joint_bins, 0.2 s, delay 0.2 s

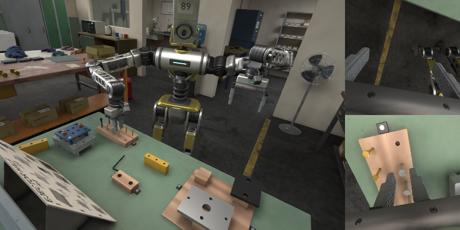R joints 68 52 -78 108 -104 89 -17, 420 -222 86, 0 0 -100, 95 -32 0, 25. L joints 142 71 -125 112 110 -98 22, 365 340 292, 0 0 -100, -26 -97 0, 110. Torso joints 469. Base. Camera 1112 176 590, -87 -16 -47, -23 97 9

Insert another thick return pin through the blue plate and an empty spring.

128 128 128 128 128 128 128 59 128 128 128 128 128 128 128 255 128 128 128 128
